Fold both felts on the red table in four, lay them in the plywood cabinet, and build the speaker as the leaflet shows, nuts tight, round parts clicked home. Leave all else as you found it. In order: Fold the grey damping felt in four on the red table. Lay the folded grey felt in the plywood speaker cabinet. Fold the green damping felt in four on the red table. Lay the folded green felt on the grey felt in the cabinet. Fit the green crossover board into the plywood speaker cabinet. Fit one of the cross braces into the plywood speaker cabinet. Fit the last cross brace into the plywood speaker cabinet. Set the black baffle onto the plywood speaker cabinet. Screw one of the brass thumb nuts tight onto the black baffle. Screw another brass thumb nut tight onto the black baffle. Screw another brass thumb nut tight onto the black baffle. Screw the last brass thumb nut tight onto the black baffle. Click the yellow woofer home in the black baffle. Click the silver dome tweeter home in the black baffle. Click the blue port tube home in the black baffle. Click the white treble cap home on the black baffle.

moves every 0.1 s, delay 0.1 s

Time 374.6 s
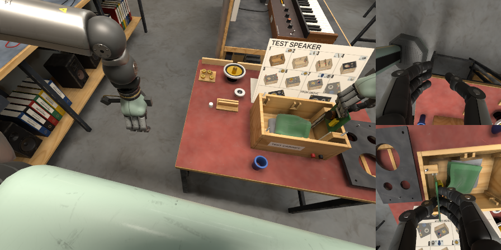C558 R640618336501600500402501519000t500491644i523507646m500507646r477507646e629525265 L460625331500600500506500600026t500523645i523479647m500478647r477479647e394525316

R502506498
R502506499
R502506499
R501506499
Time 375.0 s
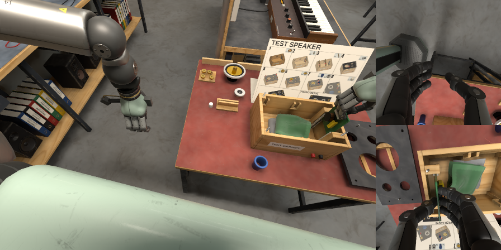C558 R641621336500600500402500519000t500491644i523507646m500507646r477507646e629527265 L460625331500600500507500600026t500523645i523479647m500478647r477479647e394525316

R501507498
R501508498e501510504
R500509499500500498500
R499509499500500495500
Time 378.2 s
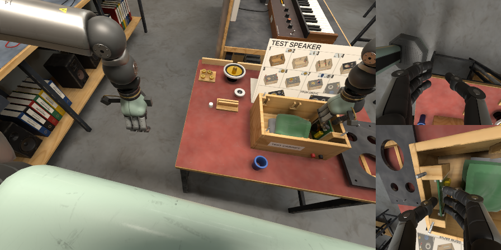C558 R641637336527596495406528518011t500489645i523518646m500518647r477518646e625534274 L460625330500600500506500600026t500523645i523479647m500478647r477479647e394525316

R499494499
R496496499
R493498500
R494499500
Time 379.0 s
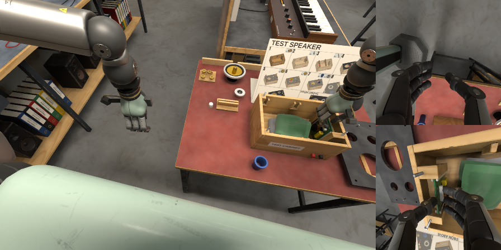C558 R639636336527596495406528518011t500489645i523518646m500518647r477518646e625533274 L460625331500600500507500600026t500523645i523479647m500478647r477479647e394525316

R500504499
R499503499
R499502499
hold
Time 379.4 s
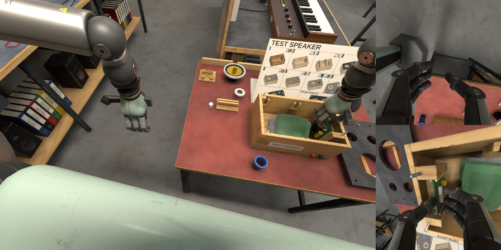C558 R639638336527596495406528518011t500489645i523518646m500518647r477518646e625534275 L460625331500600500507500600026t500523645i523479647m500478647r477479647e394525316

R500502498
hold
hold
R500497499500500502500
R500492499500500503500
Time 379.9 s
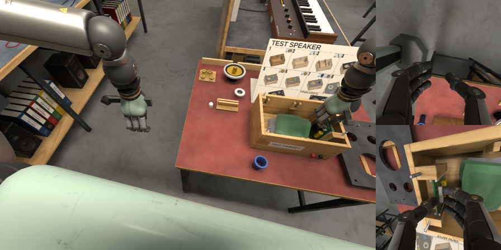C558 R639638336527596495406528518011t500489645i523518646m500518647r477518646e625534275 L460625331500600500506500600026t500523645i523479647m500478647r477479647e394525316

R500485498501500504500
R499479498501500505500
R499478498501499506500
R499477498501497507500e502489493
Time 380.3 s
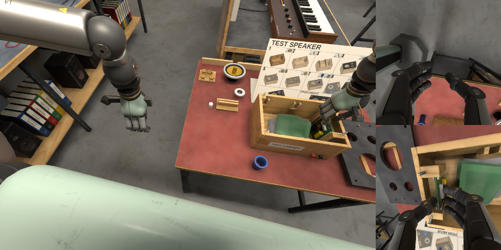C558 R639631336521598496404521518011t500489645i523518646m500518647r477518646e627532271 L460625330500600500507500600026t500523645i523479647m500478647r477479647e394525316

R498477494501493507500
R497476490500489507500
R496477485500487508500
R495477482500486508500
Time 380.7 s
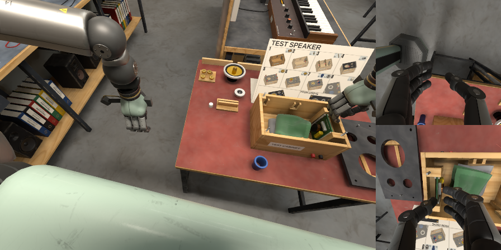C558 R638621333510599499401510506011t500489645i523518646m500518647r477518646e630527265 L460625330500600500506500600026t500523645i523479647m500478647r477479647e394525316

R494482480500486507500
R493487479500486506500
R492491478500486503500
R491492477500485501500
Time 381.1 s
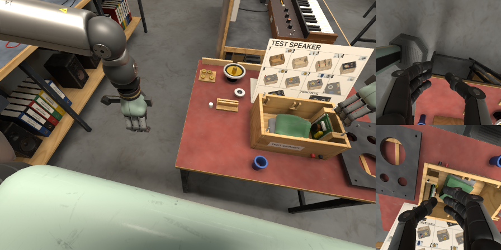C558 R635615325501600501401501485011t500489645i523518646m500518647r477518646e634525254 L460625331500600500506500600026t500523645i523479647m500478647r477479647e394525316

R489493476500485500500
R487494475499485500500e505497482
R485494472499484500500e505498480
R484495471500484500500e506502478
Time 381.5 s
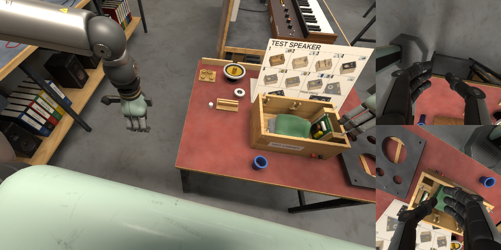C558 R630612315500600500407500462011t500489645i523518646m500518647r477518646e638525244 L460625331500600500506500600026t500523645i523479647m500478647r477479647e394525316

R483496470500485500500
R483496468499485500500
R481497466499484500500e505506477
R480498466500485500500e503501476
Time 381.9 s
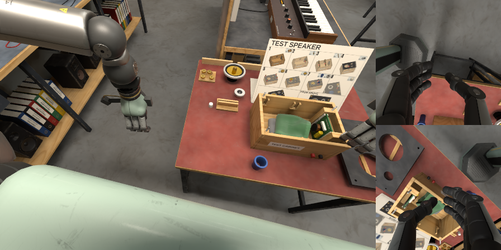C558 R623610302500600500419500441011t500489645i523518646m500518647r477518646e641527233 L460625331500600500506500600026t500523645i523479647m500478647r477479647e394525317

R483498471500488500500e501499481
R488499479500491500500e500498487
R493500488499495501500
hold
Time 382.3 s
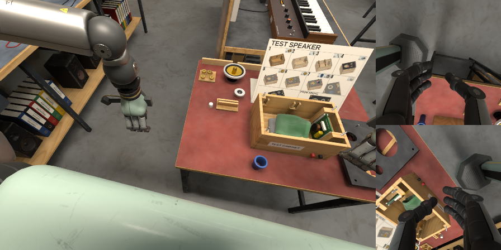C558 R617610291500600501430501428011t500489645i523518646m500518647r477518646e642528224 L460625331500600500506500600026t500523645i523479647m500478647r477479647e394525317

hold
hold
B500499500
B503494500
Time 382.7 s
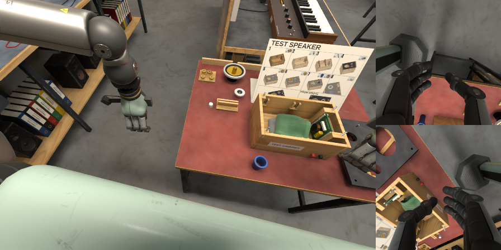C558 R616610291500600500430500428011t500489645i523518646m500518647r477518646e642528223 L460625331500600500507500600026t500523645i523479647m500478647r477479647e394525317

B509485500
B516473500
B522463500
B526455500
